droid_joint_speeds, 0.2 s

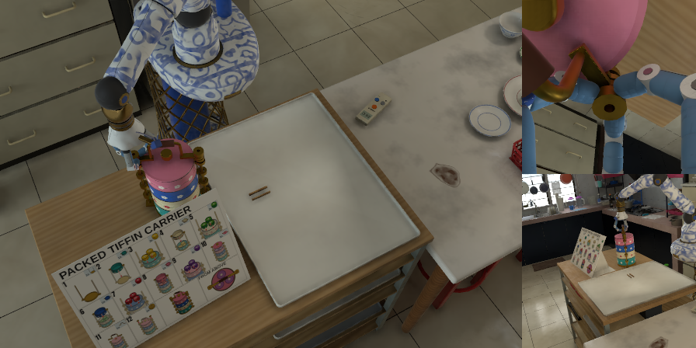R joints 15 32 -39 90 22 65 26, 421 -331 235, 0 0 -100, 9 -100 0, 20, tips 0 -18 131, 18 3 131, -12 13 131. Torso joints 581. Base. Camera 1308 -420 1419, -49 25 -84, 46 89 -1

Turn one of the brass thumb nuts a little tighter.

[0.00, 0.00, 0.00, 0.00, 0.00, 0.00, 0.00, 0.86, 0.000, -0.042, 0.021, 0.073, 0.000, 0.035, -0.038, 0.055, 0.036, 0.000, 0.000, 0.000, 0.00]
